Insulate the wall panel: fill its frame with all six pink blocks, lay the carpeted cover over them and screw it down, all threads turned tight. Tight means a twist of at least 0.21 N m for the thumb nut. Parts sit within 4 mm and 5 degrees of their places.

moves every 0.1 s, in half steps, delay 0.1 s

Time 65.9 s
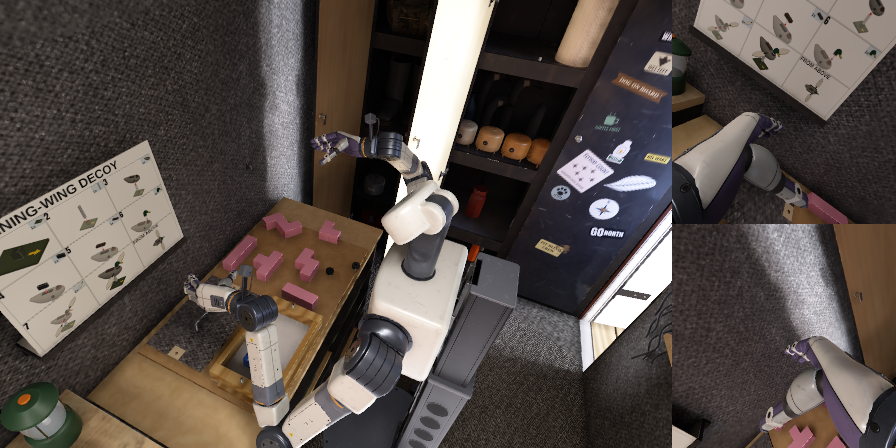C540 R494645504411540476473497596096t515488623i521606624m504606625r487607622l472604602e584683537 L427698419473536590596503527096t515512623i521394624m504394625r487393622l472396602e483750338

hold
R500496500 L500496500
R500488500e500488500 L500488500e500488500
R500476500e502474499 L500476500e502474499
R500462500e504460499 L500462500e502460499
R502452499e496454501 L502452499e498454501
R500442500e486450501 L500442500e490448507
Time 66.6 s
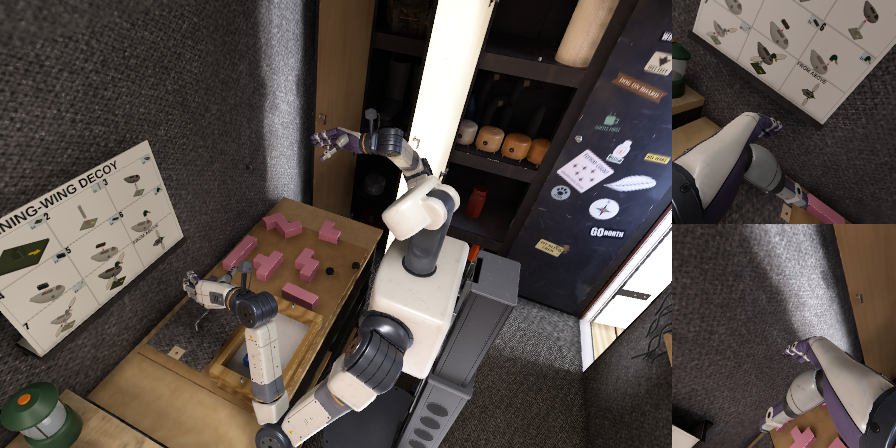C540 R494641504411540476473497596096t515488623i521606624m504606625r487607622l472604602e584679537 L427693419473536590596503527096t515512623i521394624m504394625r487393622l472396602e483746338

R500446500e488452501 L500444500e492450506
R498450501e496452501 L498450501e497452502
R500456500e500454500 L500456500e502454499
R500454500e500454500 L500454500e502454499
R500452500e500452500 L500452500e500452500
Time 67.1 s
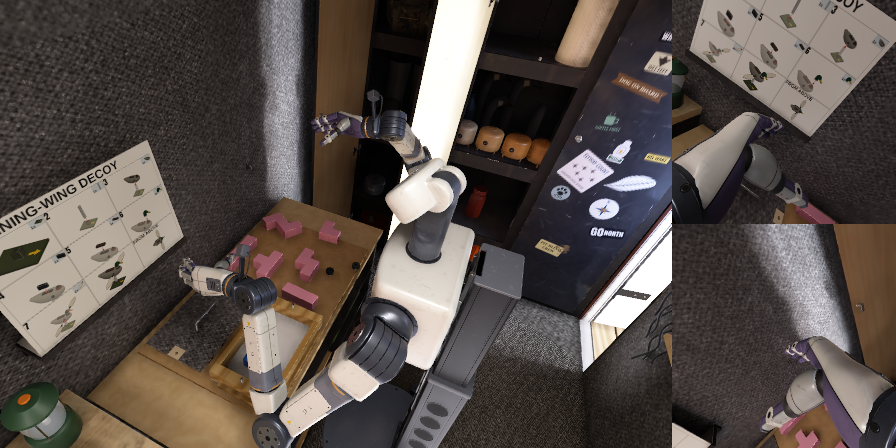C540 R494628505411540476473498596096t515488623i521606624m504606625r487607622l472604602e582667537 L427681419473536590596503527096t515512623i521394624m504394625r487393622l472396602e481734339

R500452500e500452500 L500452500e500452500
R500452500e500452500 L500452500e500452500
R500454500e502452499 L500454500e502454499
R500456500e503452500 L500456500e503454498
R500452500e500452500 L500452500e500452500
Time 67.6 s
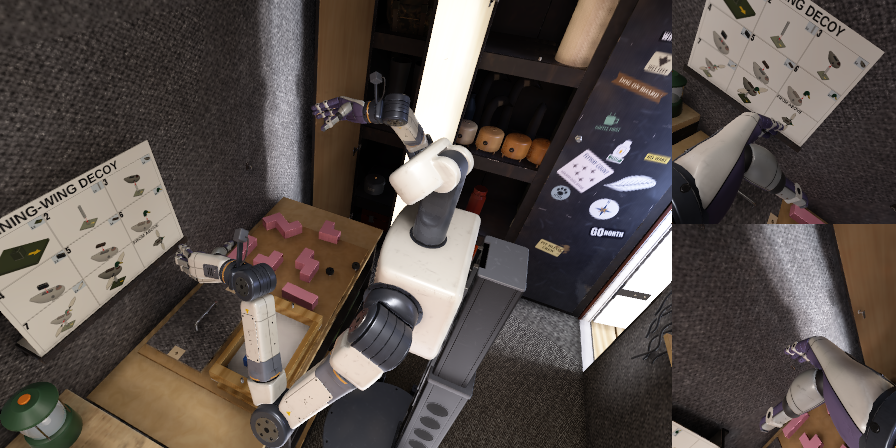C540 R494617505411540476473497596096t515488623i521606624m504606625r487607622l472604602e582656537 L427669419473536590596503527096t515512623i521394624m504394625r487393622l472396602e481722339

R500452500e500452500 L500452500e500452500
R500454500e502452499 L500454500e502454499
R500456500e503452500 L500456500e503454498
R500460500e509454498 L500460500e506456495
R500468500e514460499 L500468500e510462493
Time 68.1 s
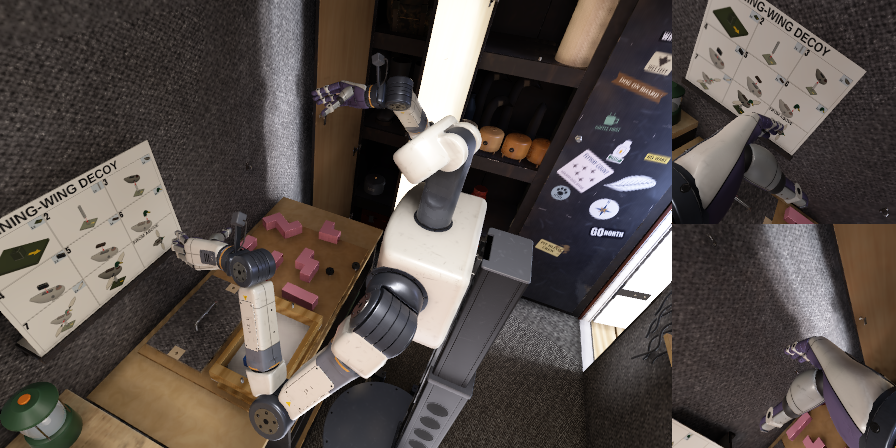C540 R494606505411540476473497596096t515488623i521606624m504606625r487607622l472604602e582644537 L427658419473536590596503527096t515512623i521394624m504394625r487393622l472396602e482711339

R500482500e512474499 L500484500
Re504490499
hold
hold
R500500500
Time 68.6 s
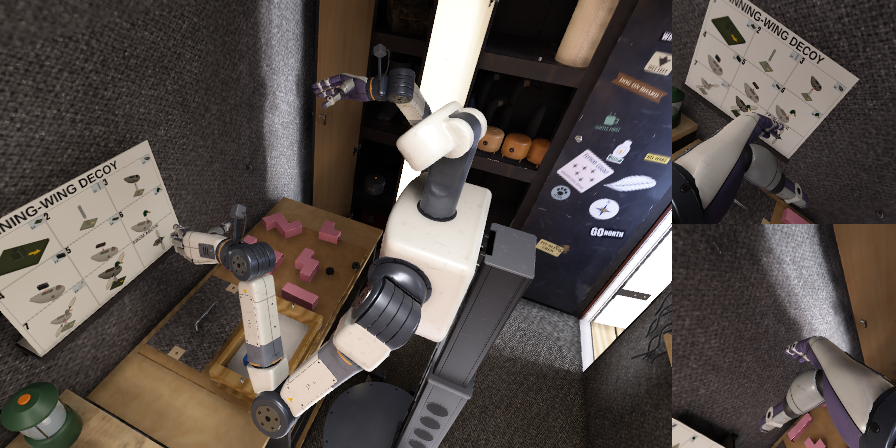C540 R494601505411540477473497596096t515488623i521606624m504606625r487607622l472604602e584639537 L427654419473536589596503528096t515512623i521394624m504394625r487393622l472396602e483706338

hold
L502498499 B500502500
B500511500
B500525500
B500541500
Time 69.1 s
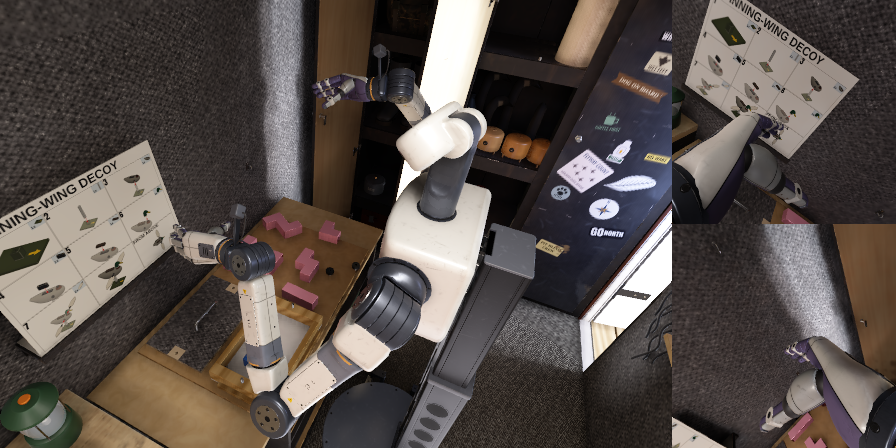C540 R494601504411540476473498596096t515488623i521606624m504606625r487607622l472604602e584639536 L427654418473536589596503527096t515512623i521394624m504394625r487393622l472396602e482706337

B500550500
B500550500
B500544500
B500530500
B500512500
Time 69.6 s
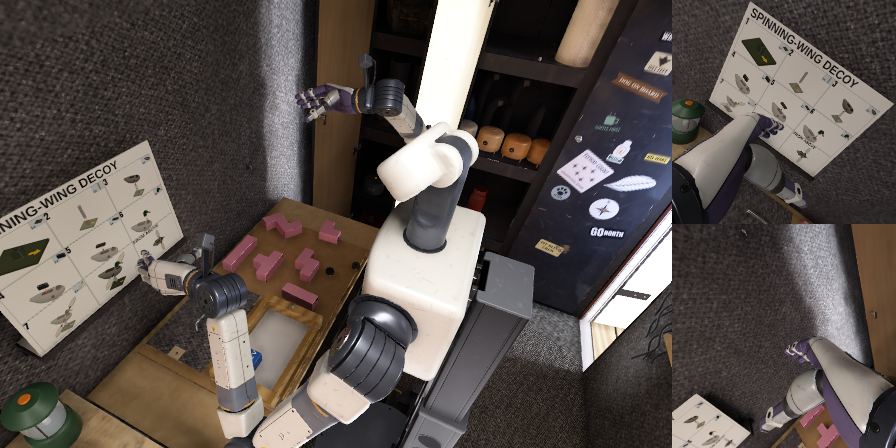C540 R483601479411540477473497596096t515488623i521606624m504606625r487607622l472604602e574639514 L416654394473535590596502528096t515512623i521394624m504394625r487393622l472396602e473706315

hold
hold
hold
hold
hold
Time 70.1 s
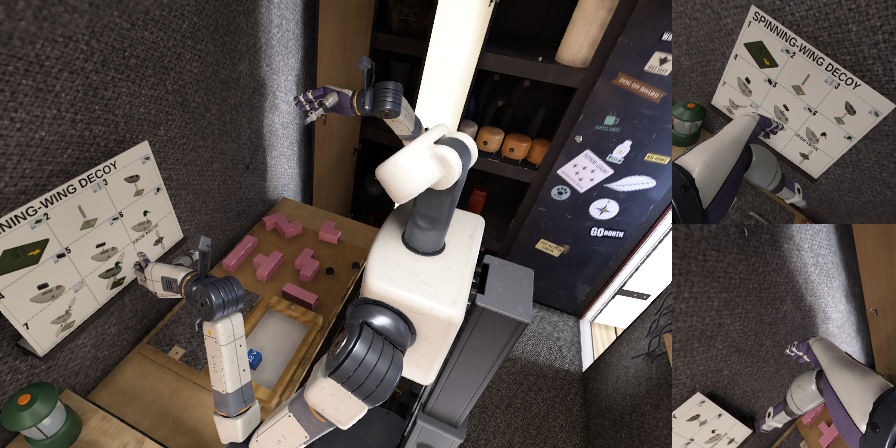C540 R483601480411540476473498596096t515488623i521606624m504606625r487607622l472604602e573639511 L416654394473536589596503527096t515512623i521394624m504394625r487393622l472396602e472706312

hold
hold
hold
R500502500
R494504492497496500500
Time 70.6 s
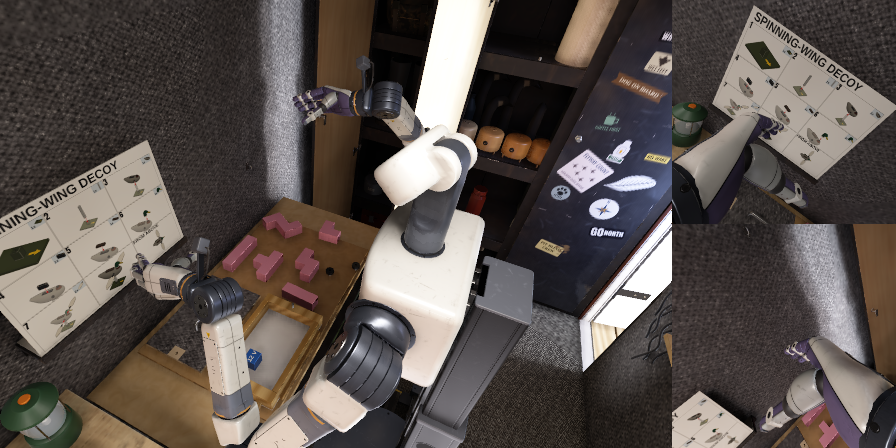C540 R482601479411540476473498596096t515488623i521606624m504606625r487607622l472604602e573639511 L416654393473536589596503527096t515512623i521394624m504394625r487393622l472396602e471706312

R488510481490490500500
R480518470482484499500
R474526460472478499500
R469534446460472498500e493520500
R469538433450466498500e498522497
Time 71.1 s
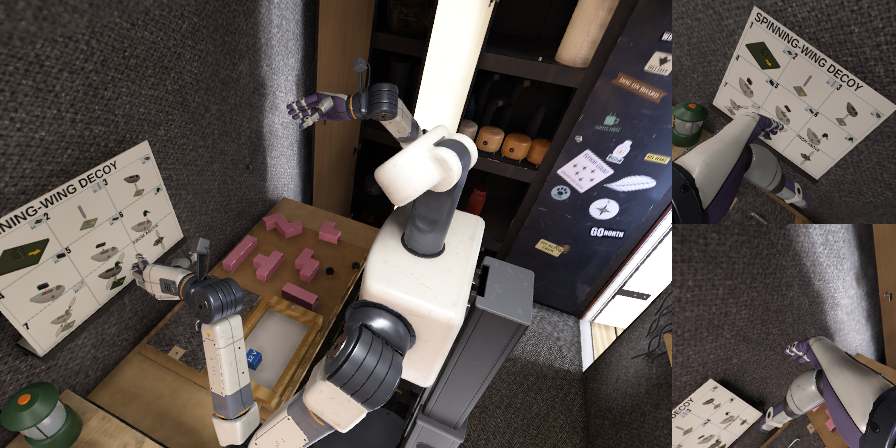C540 R479604473414537464464508593096t515488623i521606624m504606625r487607622l472604602e571641511 L416654393473536589596503527096t515512623i521394624m504394625r487393622l472396602e471706312

R470538422439462496500e500526497
R474534414427460493500e496534498
R481526413414460490500e494536495
R487516417402462487500e495542494
R490504427389466484500e498546491
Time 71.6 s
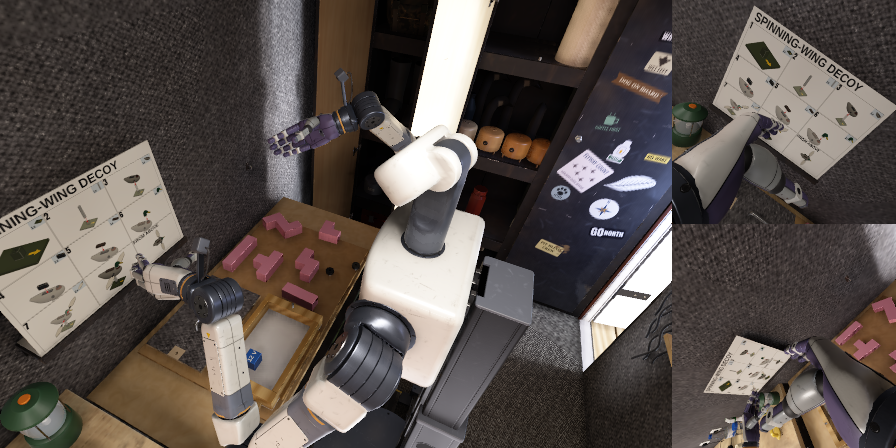C540 R473612453432509427441553561096t515488623i521606624m504606625r487607622l472604602e570648511 L416654393473536590596503527096t515512623i521394624m504394625r487393622l472396602e471706312

R491490446379470480500e505554491
R491480472369474474500e507554487
R487476503358478470500e515558483
R476480538352486465500e517560479
R465496572347492459500e523560477
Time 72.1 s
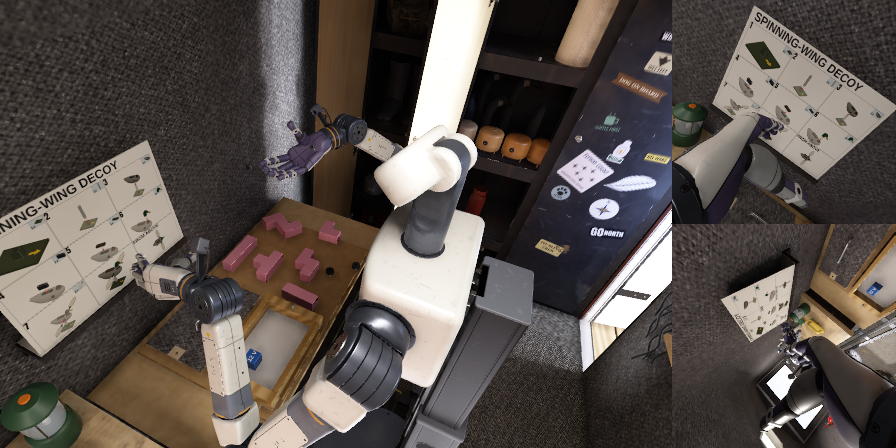C540 R471607442446444438449581471096t515488623i521606624m504606625r487607622l472604602e571660508 L416654393473536590596503527096t515512623i521394624m504394625r487393622l472396602e471706312

R456520604346498454500e528558474
R452552628345504453500e534558472
R454590644347512451500
R459630647349518452500
R473664639357524451500
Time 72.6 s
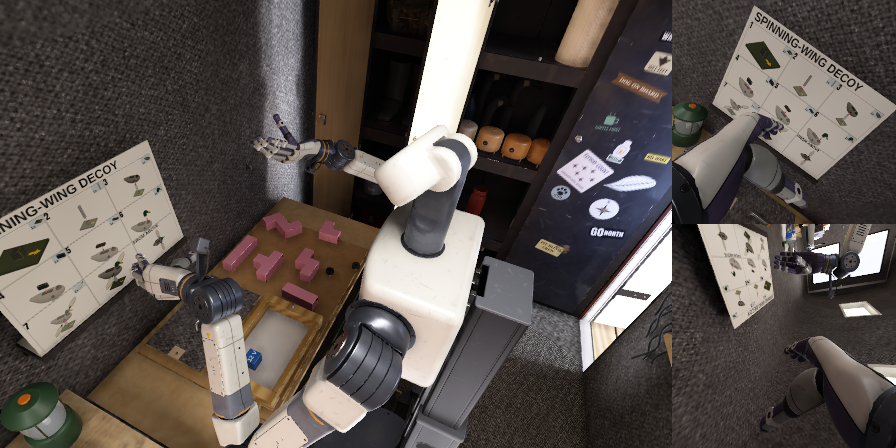C540 R460614471422443524467505406096t515488623i521606624m504606625r487607622l472604602e578673502 L416654393473536590596503527096t515512623i521394624m504394625r487393622l472396602e471706312

R491692626364530451500e548540463
R512710607372534452500e548534463
R532718581382538452500e546530465
R552716558393540453500e547520469
R565702536405540455500
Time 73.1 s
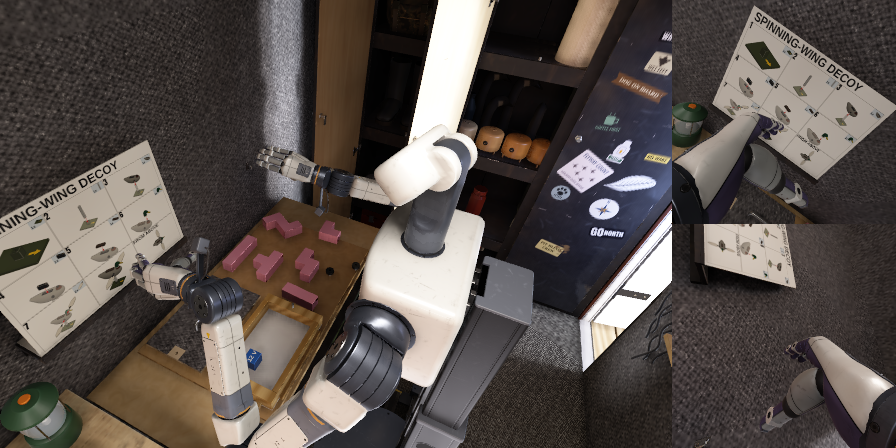C540 R460664501428531562435438457096t515488623i521606624m504606625r487607622l472604602e589683493 L416654393473536590596503527096t515512623i521394624m504394625r487393622l472396602e472706312

R573682517417538458500
R574656501431536462500
R574632491442532467500
R566606487454526473500e526500485
R553578487466520478500
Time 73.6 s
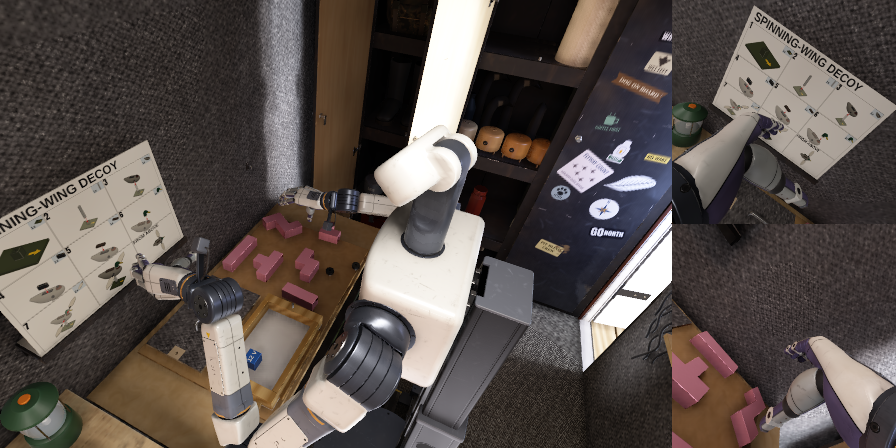C540 R478708504465586538413455520096t515488623i521606624m504606625r487607622l472604602e599686486 L416654393473536590596503527096t515512623i521394624m504394625r487393622l472396602e471706312

R537552489478514484500
R521526494487508490500
hold
R500500500
hold
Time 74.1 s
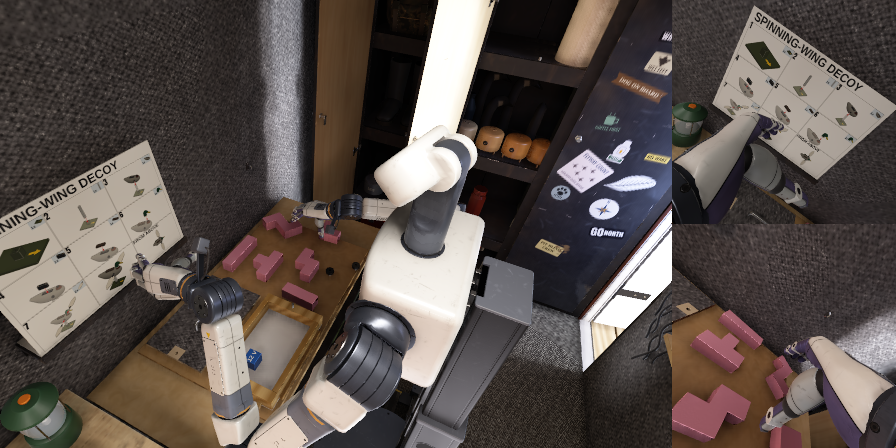C540 R487720502479595524411471536096t515488623i521606624m504606625r487607622l472604602e602685485 L416654393473536590596503527096t515512623i521394624m504394625r487393622l472396602e471706312

hold
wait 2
Ri501500500m501500500r500484501l500495502
Ri502500500r500456492l502471507
Ri502500500m502500500r502439465l506443491
Rr503454448l507443463
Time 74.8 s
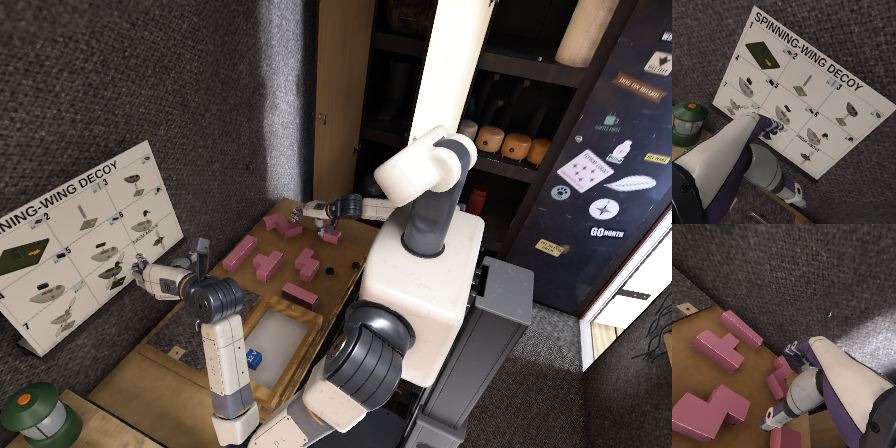C540 R487720502479595524411471536096t515488623i522605624m505606625r487585622l472594607e602686485 L416654393473536590596503527096t515512623i521394624m504394625r487393622l472396602e471706312

Rl504469455
Rl500493469
Rl500500490
R500502500t500503501i500496501m500496500r500501496l501500495
R498518501t500512501i500485501m500488500r500501496l501501497
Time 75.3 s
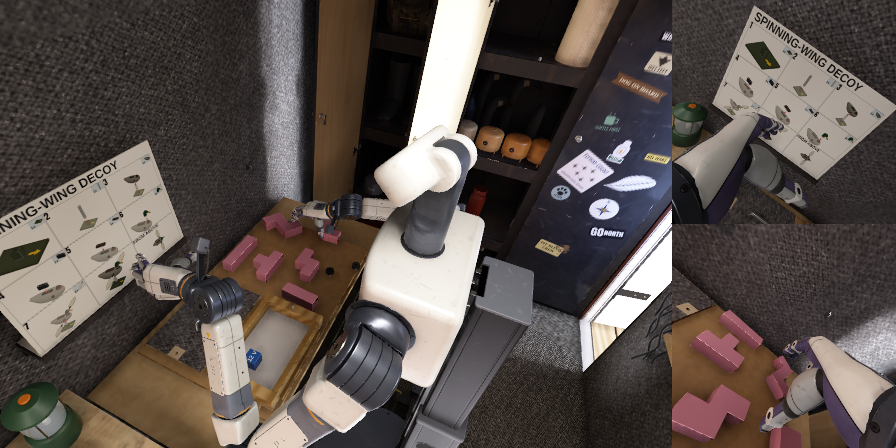C540 R487720502479595524411471536096t515488623i523606624m506606625r490539570l478538562e602686485 L416654393473536590596503527096t515512623i521394624m504394625r487393622l472396602e471706312

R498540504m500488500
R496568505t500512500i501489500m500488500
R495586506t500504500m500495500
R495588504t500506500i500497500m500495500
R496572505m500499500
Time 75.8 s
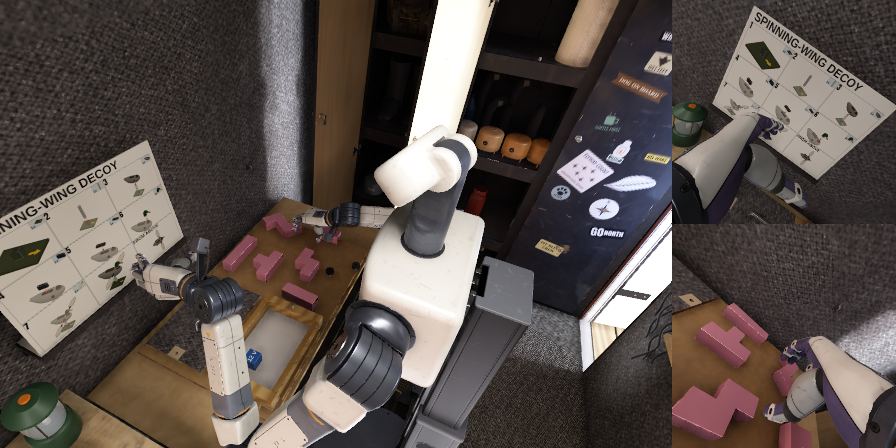C540 R486731502479595524411471536072t515502624i524589626m506591625r490540566l479539559e601691481 L416654393473536589596503527096t515512623i521394624m504394625r487393622l472396602e471706312

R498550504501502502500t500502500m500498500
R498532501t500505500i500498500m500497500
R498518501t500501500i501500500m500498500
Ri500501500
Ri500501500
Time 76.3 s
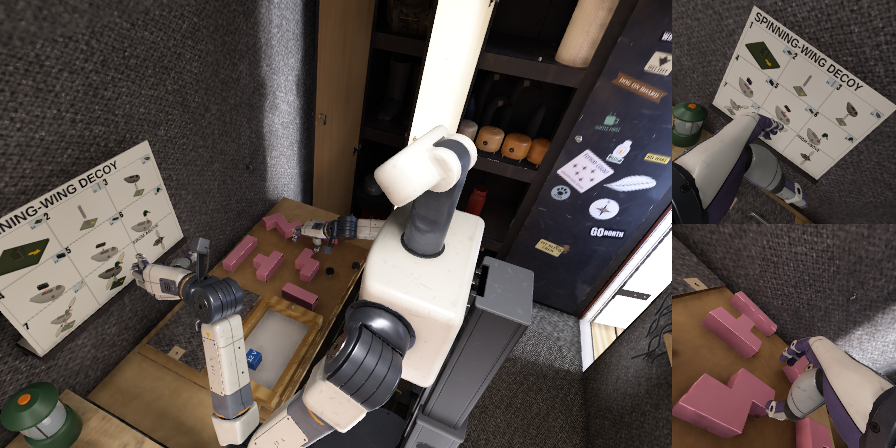C540 R485743503479595525412470537064t515508624i524586625m506587625r490540566l479539559e600697475 L416654393473536589596503527096t515512623i521394624m504394625r487393622l472396602e471706312

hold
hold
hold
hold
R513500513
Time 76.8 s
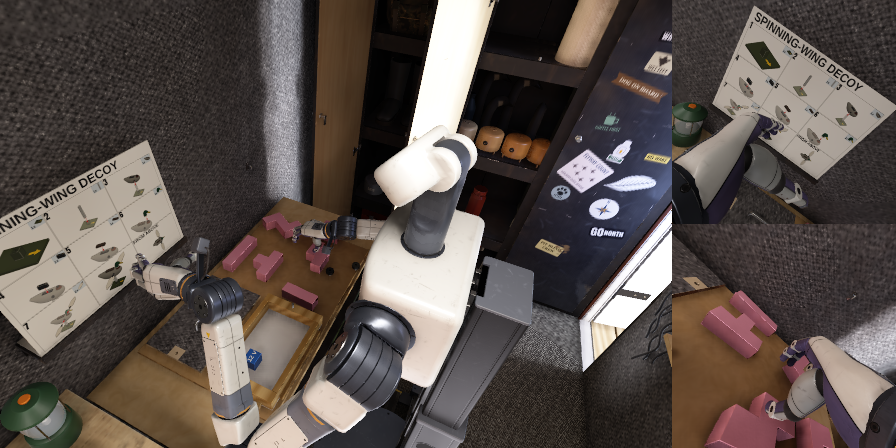C540 R485744503479594525412470537065t515507624i524587625m506587625r490540566l479539559e600697475 L416654393473536590596503527096t515512623i521394624m504394625r487393622l472396602e471706312

R524502527
R540508545
R546516550497500500500
R536516540
R521514524
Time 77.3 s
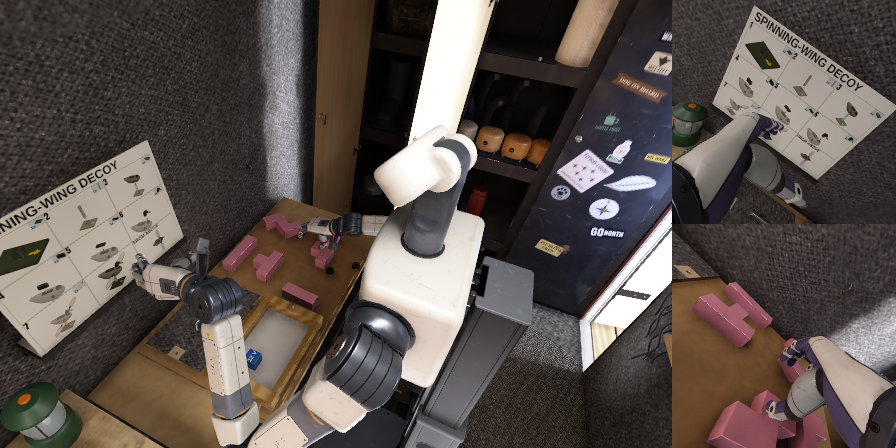C540 R492745510479595524412471537065t515507624i524587625m506587625r490540566l479539559e604691478 L416654393473536590596503527096t515512623i521394624m504394625r487393622l472396602e471706312

hold
R501504502
hold
hold
hold
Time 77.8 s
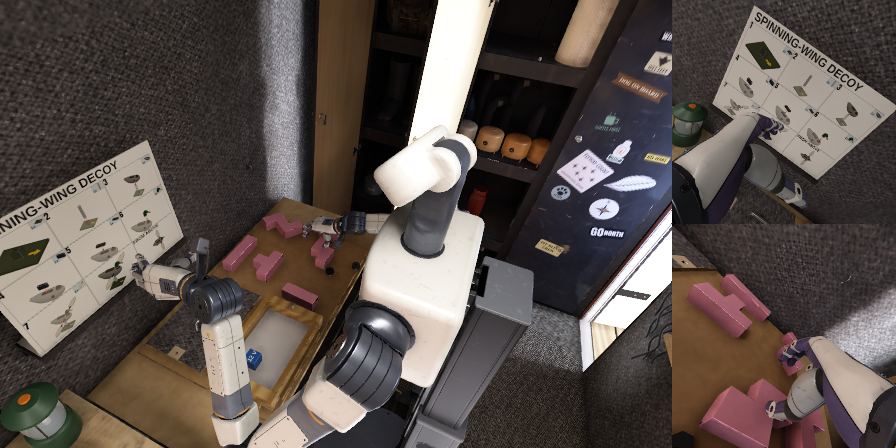C540 R494747513479595524412471537065t515507624i524587625m506587625r490540566l479539559e606689479 L416654393473536590596503527096t515512623i521394624m504394625r487393622l472396602e471706312

R507494510504502495500i500499500
R516490521507504490500
R526496538511506484500
R533508546511508481500e499480518
R528514539509506485500
R517514522
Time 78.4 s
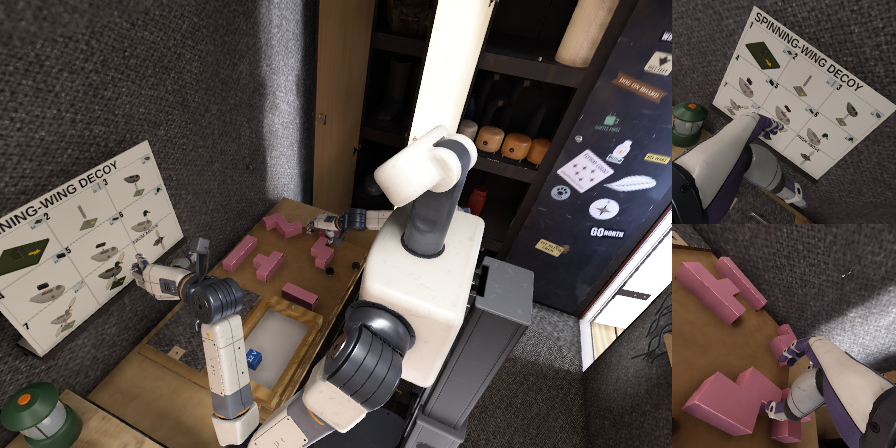C540 R499747519488595530411477539065t515507624i524587625m506587625r490540566l479539559e606687481 L416654393473536590596503527096t515512623i521394624m504394625r487393622l472396602e471706312

hold
R501504502
hold
hold
hold
R500522500t500505500i500495500m500495500
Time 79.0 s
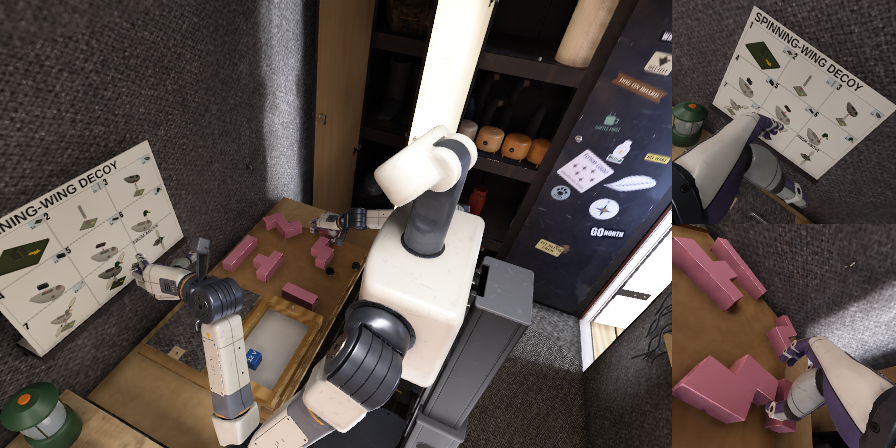C540 R501748523491594532410479539065t515507624i524587625m506587625r490540566l479539559e606686482 L416654393473536590596503527096t515512623i521394624m504394625r487393622l472396602e471706312

R500542497499500498500
R500550497t500505500i500495500m500495500
R498536501t500504500i500495500m500495500
R500524500t500504500i500495500m500495500
R500512500t500504500i500495500m500495500
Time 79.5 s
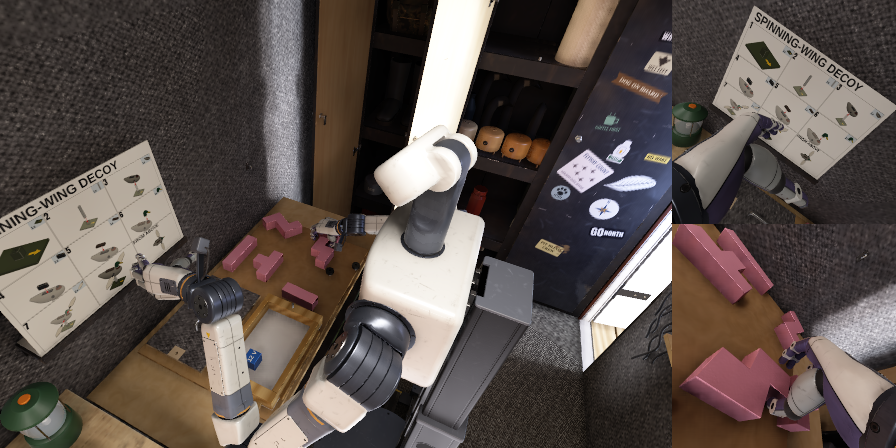C540 R501756522492595531410480539053t515513624i524580626m506581625r490540566l479539559e604690480 L416654393473536589596503528096t515512623i521394624m504394625r487393622l472396602e471706312

Rt500504500i500495500m500495500
Rt500504500i500495500m500495500
Rt500504500i500495500m500495500
Rt500504500i500495500m500495500
Rt500499500i500499500m500495500
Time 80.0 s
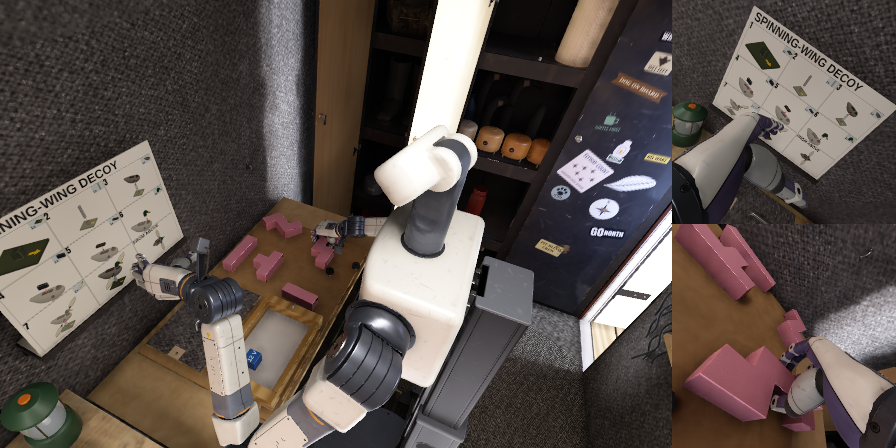C540 R501758522492595531410479539040t515518624i524572626m506573625r490540566l479539559e603691479 L416654393473536590596503527096t515512623i521394624m504394625r487393622l472396602e471706312

Rt500505499i500497499m500498499
Rt500512498i499495499m500496498r500500497l500500498
Rt501518496i499493498m500494497
Rt501517497r500500497l501500497
R500490500i499492498m500492498r500500497
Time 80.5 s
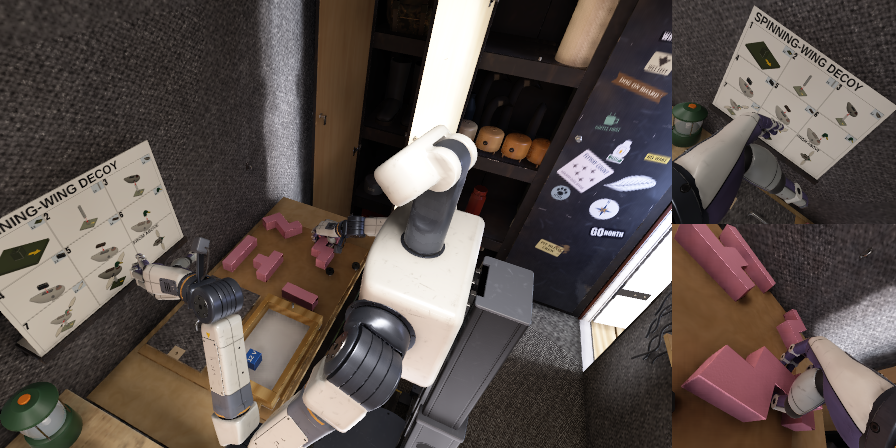C540 R501758522492595531410479539036t515520624i524571625m506571625r490540564l479539558e603691479 L416654393473536590596503527096t515512623i521394624m504394625r487393622l472396602e471706312

R500470500r500500497l501501498
R500440500501500502500r500500497l500500498
R500408500
R495400486500490500500r500500497l500500498
R488410464500476500500
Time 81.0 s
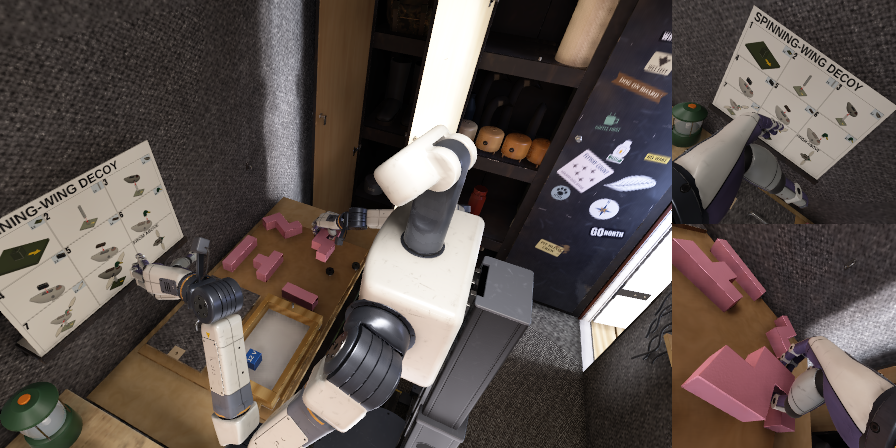C540 R501745522491594532410478539036t515519624i523571625m506571625r490540560l479540554e606686482 L416654393473536590596503527096t515512623i521394624m504394625r487393622l472396602e471706312

R481442436500464500500
R475472418500458500500r499501498l500501498
R472492408499458498500
R470498405499458498500
R468500406500460500500r500502499l500501499
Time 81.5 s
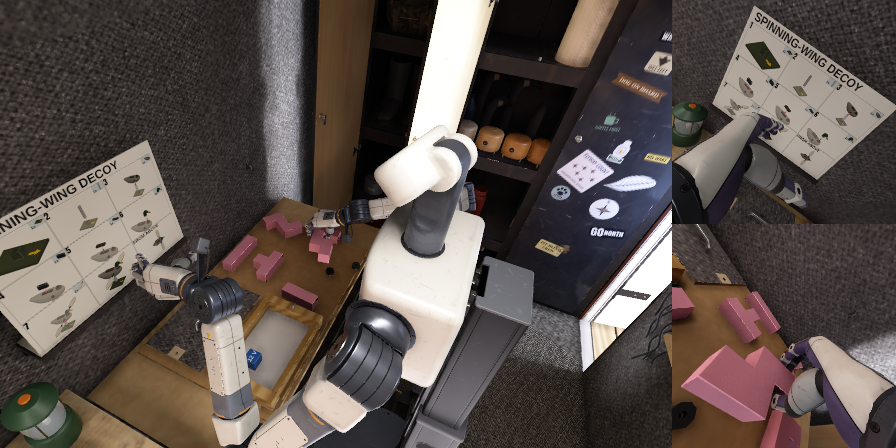C540 R496735505483594528403479510036t515519624i523571625m506571625r490541557l478541551e607671491 L416654393473536589596503528096t515512623i521394624m504394625r487393622l472396602e471706312

R469500408498458501500
R471500406498458501500
R471500406500458500500
R470500405500460500500
R468500406498460501500
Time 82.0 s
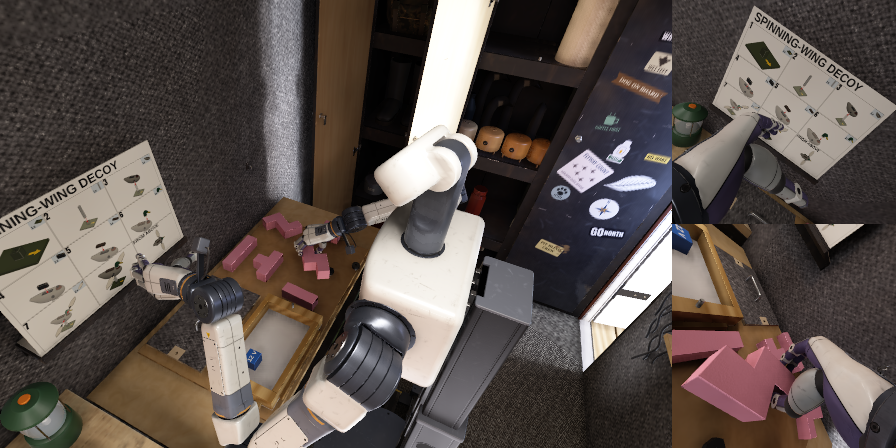C540 R488735482474594521405479476036t515519624i523571625m506571625r490542556l478542551e601669496 L416654393473536589596503528096t515512623i521394624m504394625r487393622l472396602e471706312

R468500406497458500500
R470500405497458500500
R468500406500458500500
R470500405500458500500
R467500404500458500500
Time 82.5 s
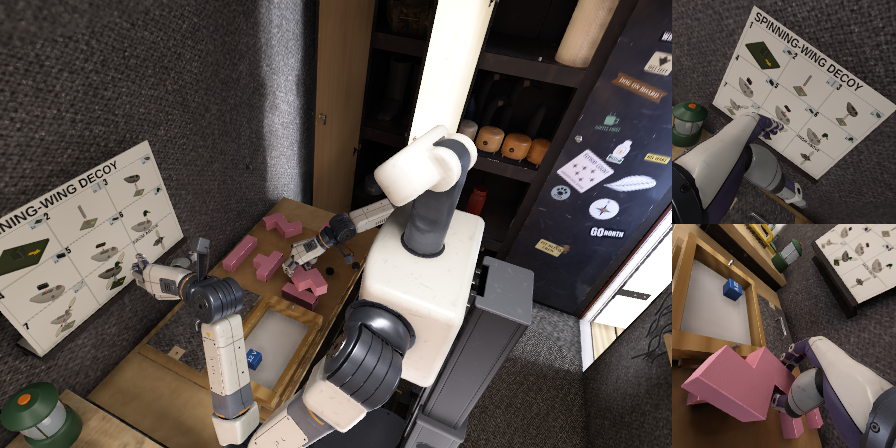C540 R480735459469594511419479446036t515519624i523571625m506571625r490542556l478542551e589673499 L416654393473536589596503528096t515512623i521394624m504394625r487393622l472396602e471706312

R469500408499460498500
R468500406498458501500
R468498406498458501500
R468504406500458500500
R468512409500460500500
